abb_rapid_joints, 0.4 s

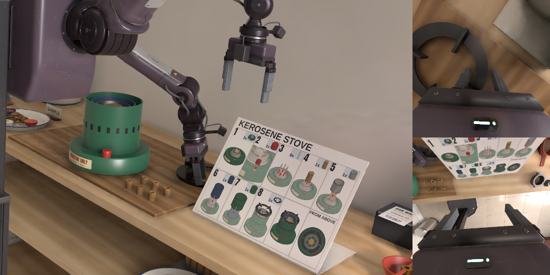R joints -3 134 9 118 -70 40 130, 391 -365 399, 0 0 -100, 0 -100 0, 110. L joints 77 -12 -126 37 -42 17 -86, 593 -82 35, 13 -22 -97, -86 -52 0, 48. Torso joints 821. Base. Camera -718 -1236 703, 72 63 -29, 68 -72 12
T_ROB_R: MoveAbsJ [-2.7,133.6,9.2,118.3,-69.7,39.8,130.4], vmax, fine, tool0;
T_ROB_R: g_MoveTo 110.0;
T_ROB_L: MoveAbsJ [76.8,-12.3,-126.4,36.8,-42.4,16.7,-85.8], vmax, fine, tool0;
T_ROB_L: g_MoveTo 48.2;
Set_torso [821.5];
Set_base [0.0,0.0,0.0];

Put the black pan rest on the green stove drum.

T_ROB_L: MoveAbsJ [75.4,-13.3,-127.4,34.3,-41.7,17.4,-86.3], vmax, fine, tool0;
Set_base [-0.1,0.1,0.0];
